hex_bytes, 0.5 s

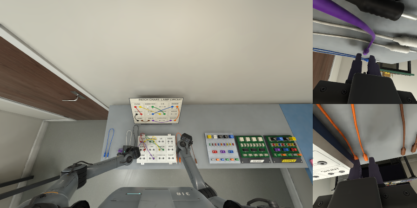R 206 966 -83, -5 82 -57, 100 0 -9, 20. L -309 982 -54, -74 67 2, -2 0 -100, 17. Base. Head 0 69. Camera 1016, 0 93 36, 100 0 0

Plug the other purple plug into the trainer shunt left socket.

800800800800800800C9086680689E8117D581CFFB800800800800800
